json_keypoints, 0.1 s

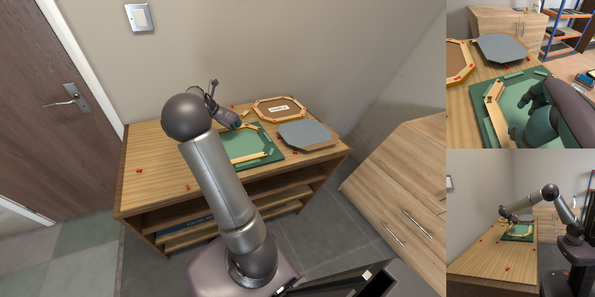R 537 -242 97, 21 -44 -87, -86 -51 5, 18, tips 15 24 124, 16 70 125, 6 43 74, -10 40 66, -21 39 59. Base. Camera 12 115 602, 59 -34 -73, -49 -87 0
{"arm": {"points": [511.4, -189.6, 202.2, 553.2, -232.6, 96.6, 520.8, -251.9, 98.4], "thumb": [15.3, 24.0, 124.0], "index": [15.5, 70.3, 125.4], "middle": [6.2, 43.1, 74.3], "ring": [-9.5, 40.2, 65.9], "little": [-21.0, 39.5, 59.1]}, "base": [0.0, 0.0, 0.000]}

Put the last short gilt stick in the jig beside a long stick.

{"arm": {"points": [511.6, -190.0, 202.0, 553.5, -232.9, 96.3, 520.8, -252.4, 98.1], "thumb": [15.1, 23.9, 124.0], "index": [15.3, 70.4, 125.4], "middle": [6.2, 43.3, 74.6], "ring": [-9.6, 40.2, 65.4], "little": [-20.9, 39.9, 58.4]}, "base": [-12.8, -56.5, 0.000]}
